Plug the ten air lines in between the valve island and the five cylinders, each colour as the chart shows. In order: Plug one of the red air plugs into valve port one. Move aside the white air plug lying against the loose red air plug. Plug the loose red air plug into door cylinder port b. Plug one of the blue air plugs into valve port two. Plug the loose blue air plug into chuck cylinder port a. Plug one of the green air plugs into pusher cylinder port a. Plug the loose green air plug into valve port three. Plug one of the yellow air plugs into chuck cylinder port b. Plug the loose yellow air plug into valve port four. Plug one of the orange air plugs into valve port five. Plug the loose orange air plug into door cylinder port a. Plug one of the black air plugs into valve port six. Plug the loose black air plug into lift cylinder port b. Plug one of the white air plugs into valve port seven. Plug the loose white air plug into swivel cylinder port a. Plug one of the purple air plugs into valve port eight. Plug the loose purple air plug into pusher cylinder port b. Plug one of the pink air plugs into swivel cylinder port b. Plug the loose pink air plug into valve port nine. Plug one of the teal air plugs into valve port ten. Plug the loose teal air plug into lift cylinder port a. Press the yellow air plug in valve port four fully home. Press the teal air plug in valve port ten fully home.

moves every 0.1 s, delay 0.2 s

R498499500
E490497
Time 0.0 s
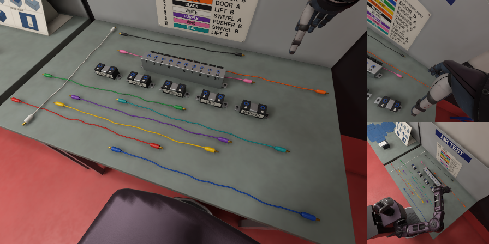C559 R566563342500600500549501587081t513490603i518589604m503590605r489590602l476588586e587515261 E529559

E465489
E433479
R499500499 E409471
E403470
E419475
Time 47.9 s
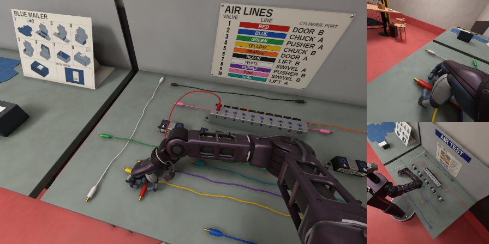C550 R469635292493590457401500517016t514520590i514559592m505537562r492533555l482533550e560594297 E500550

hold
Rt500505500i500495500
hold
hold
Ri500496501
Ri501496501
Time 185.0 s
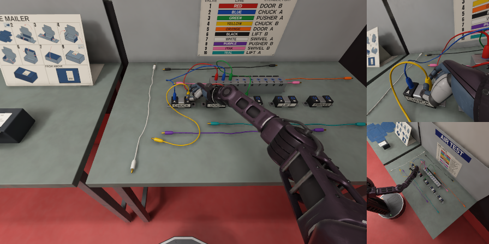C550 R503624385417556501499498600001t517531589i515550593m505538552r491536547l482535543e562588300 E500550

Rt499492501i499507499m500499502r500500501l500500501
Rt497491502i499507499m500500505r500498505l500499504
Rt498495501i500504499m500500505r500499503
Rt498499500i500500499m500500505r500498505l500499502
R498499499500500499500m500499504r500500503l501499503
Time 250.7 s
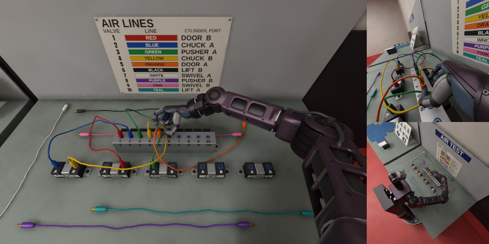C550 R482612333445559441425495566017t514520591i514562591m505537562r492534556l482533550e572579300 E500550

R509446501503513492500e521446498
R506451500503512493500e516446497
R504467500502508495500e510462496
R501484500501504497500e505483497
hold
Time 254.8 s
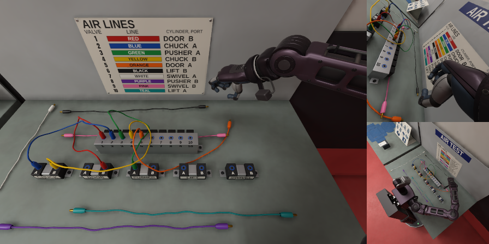C550 R531589347501597524414489549015t514520591i514559591m505537562r492534555l482533550e600545281 E500550

R516534501516495488500
R511542500515495489500
R507549499513495490500
R504551499513495490500
R503550498513496491500
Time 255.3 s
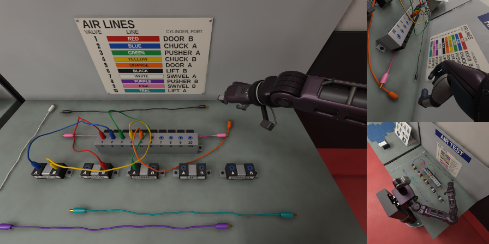C550 R539606348515585550408494539015t514520591i514559591m505537562r492534555l482533550e604554277 E500550

R502548498512496492500
R502538499510497493500
R501527499507497495500
R500514499504499497500
hold
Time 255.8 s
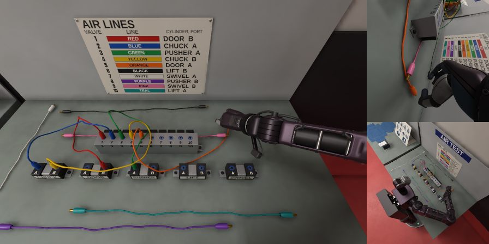C550 R541626349522573565405500533015t514520591i514559591m505537562r492534555l482533550e603569276 E500550

hold
hold
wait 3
R501503505
R503508510
R505513514
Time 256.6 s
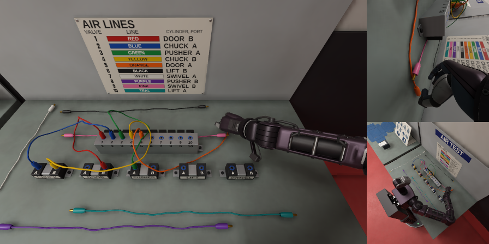C550 R541628349523572566405500533015t514520591i514559591m505537562r492534555l482533550e603570276 E500550

R505515515
R504514512
R502512508
R501507504
R500505503
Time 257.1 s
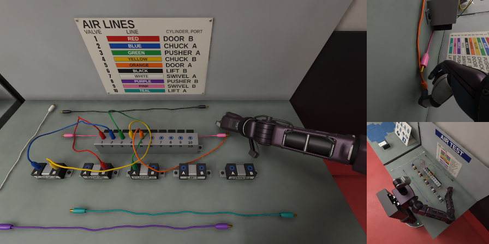C550 R544635355523572566405500533015t514520591i514559591m505537562r492534555l482533550e600573279 E500550

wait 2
Rt501500500
Rt501503500i500495500
Rt501504500
Rt501504500i501495500
Rt501503500i501495500
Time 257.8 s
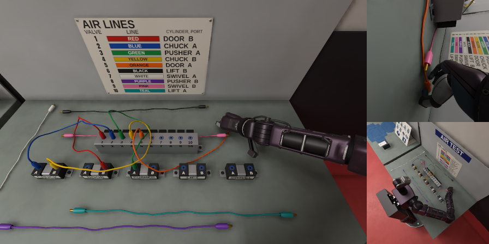C550 R544636356523572566405500533013t513521591i514557592m505537562r492534555l482533550e599574279 E500550

Ri501495500
Rt500498500i500495500
Rt500497500i500495500
Rt500497500i500495500
Ri500495500
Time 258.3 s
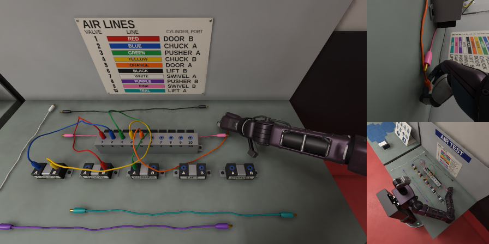C550 R544636356523572566405500533007t514524591i515550591m505537562r492534555l482533550e599574279 E500550

Ri500495500
Ri500495500
Rt501507498i501495497m500500499
Rt501514495i502490493m500500497r500500498l500500498
Rt502519491i503486488l501500498
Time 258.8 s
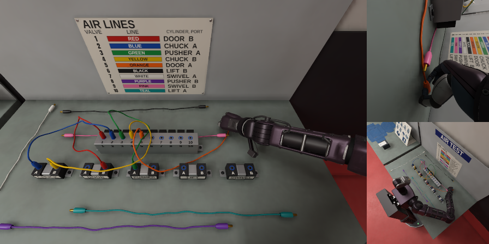C550 R544636356522572566405500533007t514521591i516545592m506537562r492534555l482533550e599574279 E500550

Rt502517492m500500497r500500497
Rt502518491i503483488m500500497l501501498
Rt502517491r500500498
Rm500500497r500500498l500500498
hold
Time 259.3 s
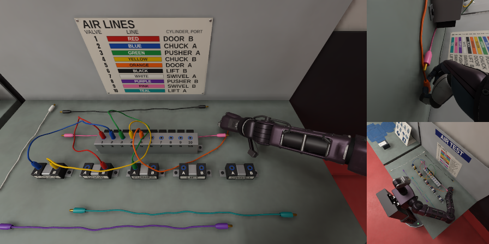C550 R544636356523572566405500533004t515525591i516546592m506537558r492534552l483533547e599574279 E500550

R500501500m500500498r500500498l500500498
R502498499m500500498r500500498
R506495498
R514493496t501515492m500501498r500501498l500501499
R520489493t500510495i502487492l500501499
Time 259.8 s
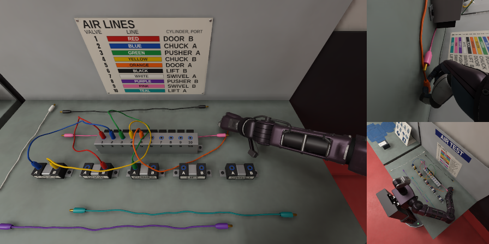C550 R545635356523572566405500533004t515525591i516546592m506537554r492533549l482533545e600573278 E500550

R519476490497502503500t500507496i502490494l500501499e514472488
R514461489493504507500r499501499l500501499
R506448489491505510500t501508496i502489493
R499441488489505511500t501510495i503487492
R496439488488506511500t501512494i503486490r500501499
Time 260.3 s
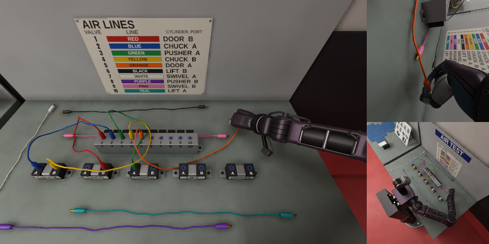C550 R553624352520577561407496536004t514525591i515546593m506538553r492535548l482535543e606559273 E500550

R494437489488506511500t501513493i504485489e505468487
R489441487487506512500t501515492i504483488
R481445485486506514500t501517491i504482486
R470456484485507514500
R460468482485507514500t502516491
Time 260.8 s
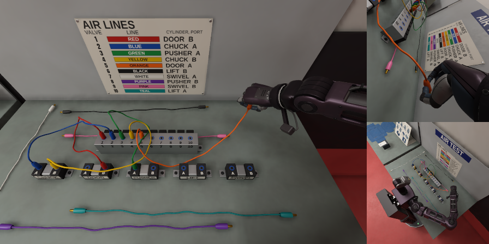C550 R550596346509590543413487547004t514525591i515546592m506538553r491536547l482535543e608544267 E500550

R451482482485507514500e488485516
R445492482486506514500e485486521
R443498482486506513500
R442499481487506514500
R442500481487507514500
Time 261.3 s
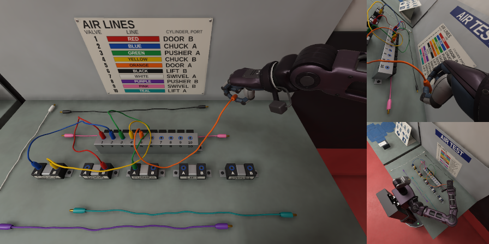C550 R528585337490598520423480561004t514526591i516546592m506538553r491536547l482535543e602537276 E500550

R442500480487507514500
R442501481486507513500e474500529
R442501481486506513500
R442500481487506514500
R443500481487507514500
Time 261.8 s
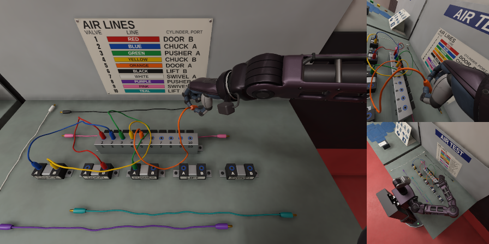C550 R499585327470595500435480574004t514526591i516546593m506538553r491536547l482535543e589537291 E500550

R443501481487507514500
R443501481486507514500e461524526
R442501480486507514500
R442501480487507513500
R443501480487507513500
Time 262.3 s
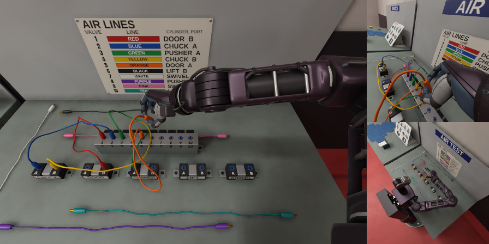C550 R470584317448584483449485584004t514526591i516546592m506538553r491536547l482535543e571547304 E500550

R442503481487507514500
R443508483488507513500e450539508
R443515486489506512500e448541502
R446525491491505510500e452543496
R451533497492504508500
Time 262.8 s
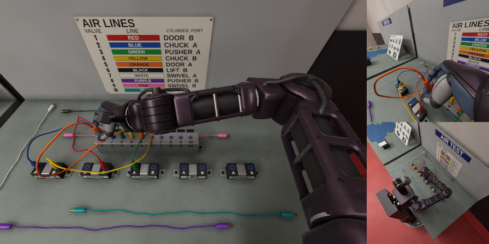C550 R445585309430567475460493591004t514526591i516546592m506538553r491536547l482535543e551562310 E500550

R463530500495503505500
R476523501497502503500
R489512501
Rt503514493i504483487
Rt502509496i503487491r500501500
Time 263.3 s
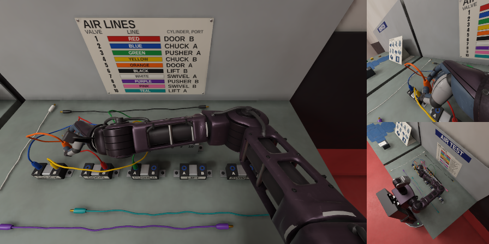C550 R423598307421555471466501594004t514526590i516546592m506538553r491536547l482535543e532581306 E500550

Rt501506498i502490493
R500500499
hold
hold
hold
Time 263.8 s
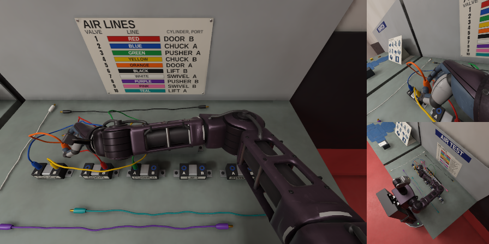C550 R423599308421555472466500594004t515525591i516546592m506538553r492536547l482535543e532581306 E500550

R500508499
R500516500
R500525500e501515494
R499530499e501518492
R499532499e501521490
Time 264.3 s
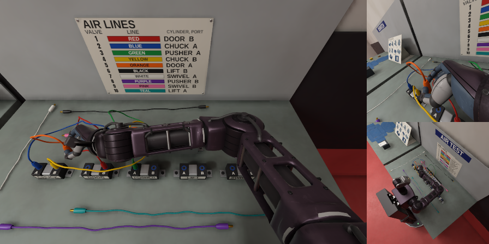C550 R423603308421555472466500594005t515525591i516546592m506538553r492536547l482535543e532585305 E500550

R500531499e501521490
R500526499t501509495i502490494e501516492
R500518499t501511494i502488493e501511494
R500509499t501513494i503486492e500506496
Rt502514493i503485490e501503498
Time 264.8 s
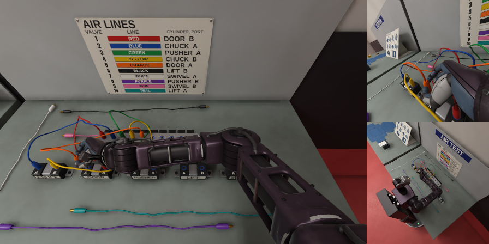C550 R422617308421555472466500594004t515525591i516546592m506538553r492537547l482535543e532593301 E500550

Rt502516491i503483488
Rt502518490i504482486
Rt502519490i504481486
Rt502515493i503485490
Rt501509496i502489494
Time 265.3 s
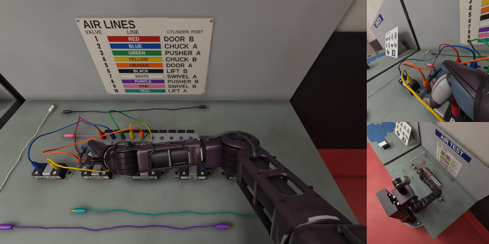C550 R423618308421555472466500594004t514526591i516546593m506538553r492537547l482535543e532594300 E500550

R500500499500500501500
Ri502489493
hold
R499500499
hold
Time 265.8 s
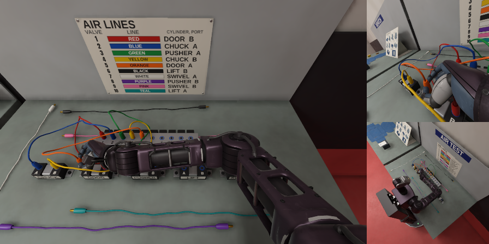C550 R423618308421554471466500594004t514526591i516546593m506538553r492537547l482535543e533594300 E500550

hold
R500502499499500498500
R501505499498500496500
R501506500498500496500
R501507500498501497500
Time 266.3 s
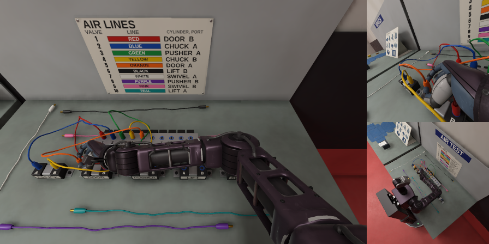C550 R423619307422555471466502594004t513526591i517546593m506538553r492537547l482535543e532593301 E500550

R500507499
R500507499
R500506499
R500506500t502510496i501488493
R500506500500500500500t502512494i501486491
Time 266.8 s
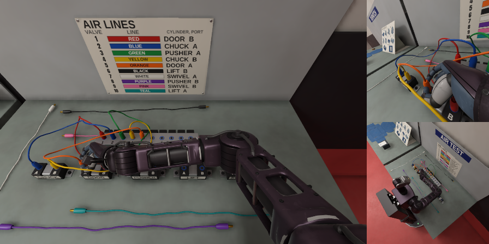C550 R423622307424558470467505594004t513526591i517546593m506538553r492537547l482535543e532593301 E500550

Rt502514494i502485490
Rt502516492i503483488
Rt502517492i503482487
Rt502519490i504480485
hold
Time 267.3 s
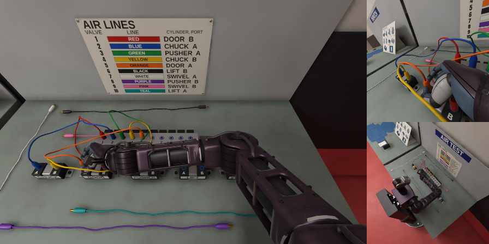C550 R423623308424557470466505594004t514526590i516546593m506538553r492537547l482535543e532594301 E500550

hold
R501503499504500501500t503522487i505478481
R502504498507500503500t504523486i506477480e504509495
R502506498508500503500e505513493
R502508498507500503500e504514492
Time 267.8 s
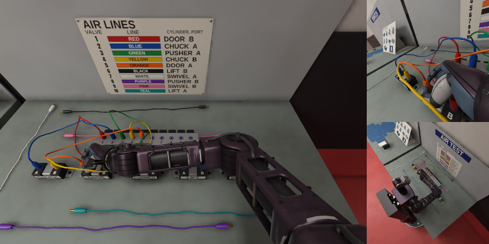C550 R423623307423558472466500594003t514526590i516546593m506538553r492537547l482535543e532595300 E500550

R502510499506500502500
R502512500
R502513500502501500500
R502513500501501500500
hold
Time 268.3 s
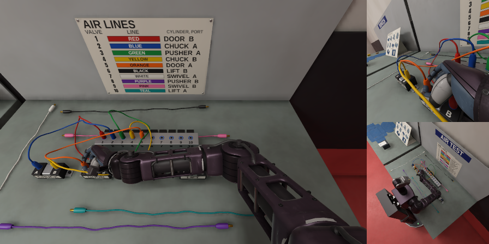C550 R423624308421557477466490594003t517527590i515547593m506538553r492537547l482535543e533599298 E500550

hold
hold
hold
R501504499498500499500
R501502499496501498500
R500499499495501498500
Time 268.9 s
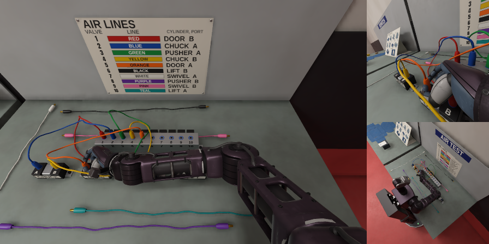C550 R424625308421557477466490594003t517527590i515547593m506538553r492537547l482535542e533599297 E500550

R500497499495500499500
R500497498
R501497499498500500500
R501498499
R501498499
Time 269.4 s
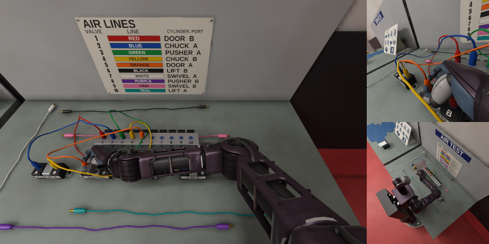C550 R424625307423558474466497594003t515527590i515547593m506538553r492537547l482535542e533597298 E500550

hold
Rt503520488i506478482m500500501r500499501l500500501
Rt501511495i502490491m500499504r500498502l500500502
Rt500498500i500506497m500499507r500499504l501498505
Rt499493500i499512498m500501506r500499505l501498506
Rt499492501i496512499m500500505r500499504l500498505
Ri497508500m500500503r500499503l500499505
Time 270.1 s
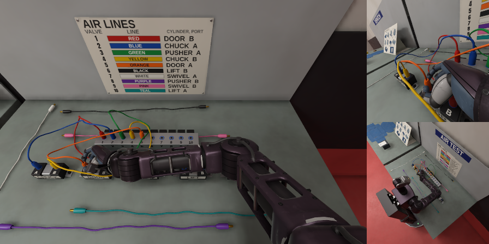C550 R424624307422557474466498594007t514525590i516552591m506537559r492535551l483534547e533597299 E500550

Rt500498500i499502500r500500504
Rr500500504l500500503
R502498500r500499504
R506494502r500499503l499500501
R512486504500500499500
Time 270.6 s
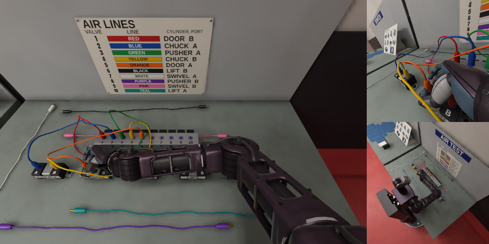C550 R424624307422557474466498594016t514520590i514559591m506537562r492534556l483533552e533596299 E500550

R516476505501501498500l500500499
R515463506502501494500r499499499l500500498e510463519
R510453505502502489500e499446524
R505445504502502485500r500500499e489433524
R502444503502503483500r501500499e484431518
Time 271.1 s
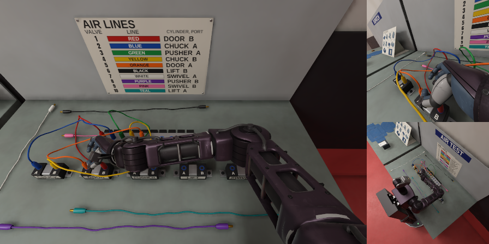C550 R430611310427564476468498595016t514520590i514559591m506537562r491533558l482533550e537583306 E500550

R502447502503502484500r501500499e484435511
R502456501503502486500r500500499e487446505
R501470500502501490500r500501499
R500485499
hold
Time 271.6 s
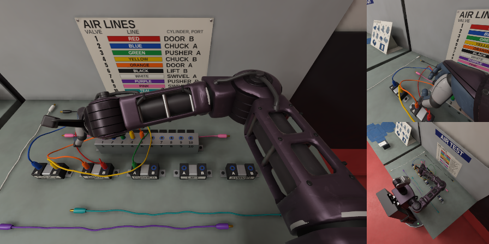C550 R433588312443580481471502596016t514520590i514559591m506537562r492533556l482533550e531556311 E500550

R500499500
hold
B500501500
B500508500
R499501499 B500521500
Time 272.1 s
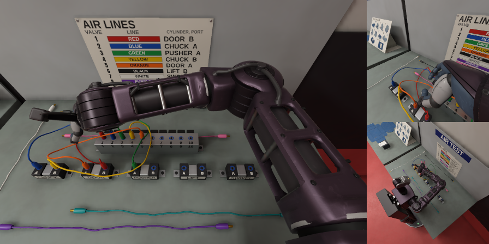C550 R433587312444581481471502596016t514520590i514559591m506537562r492534556l482533550e531554311 E500550

B500536499
B500549499
B500557500
B500561500
B501558499
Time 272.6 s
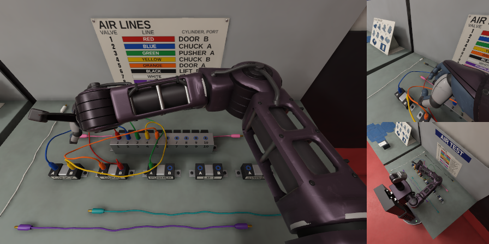C550 R432587312444581481471502596016t514520590i514559591m506537562r492534556l482533550e530555311 E500550

B501553499
B500543500
B500529500
B500514500
hold
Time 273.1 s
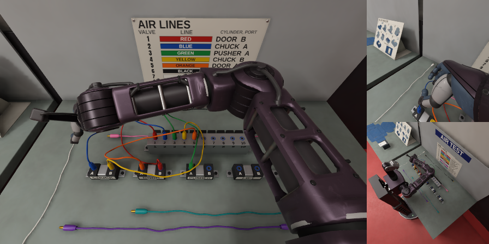C550 R433588312445581481471503596016t514520590i514559591m506537562r492534556l482533550e532555311 E500550

hold
hold
hold
hold
hold
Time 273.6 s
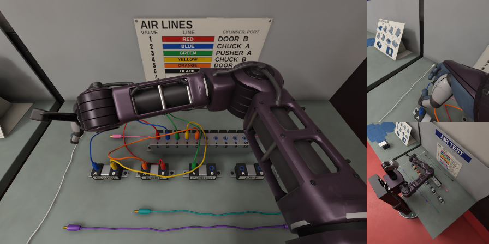C550 R433587312444581481471502596016t514520590i514559591m506537562r492534556l482533550e530555311 E500550

hold
R512499505501500497500
R525499512501501494500
R539499520501502491500
R547499523502502489500
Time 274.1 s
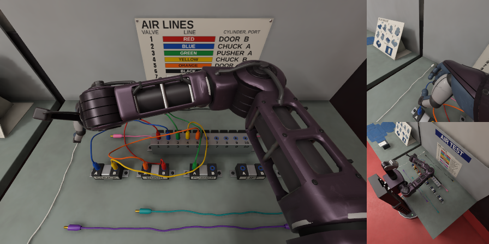C550 R437587314447583482472503596016t514520590i514559591m506537562r492534556l482533550e534553311 E500550

R550498525502502488500e538482498
R551499525502502487500e536482496
R551498526502502487500e534483494
R551499526502502487500e534485492
R551499526502502487500
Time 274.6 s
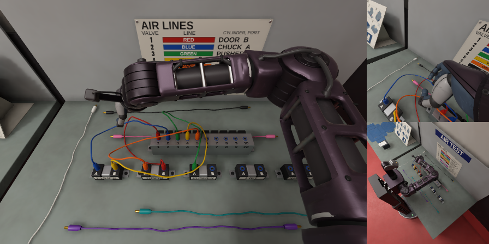C550 R459588325462591486476504597016t514520590i514559591m506537562r492534556l482533550e548548310 E500550

R551499526502502487500
R551499526502502487500
R551499526502502486500e524481488
R550499526502502487500e520480488
R550498526503502487500e520485488
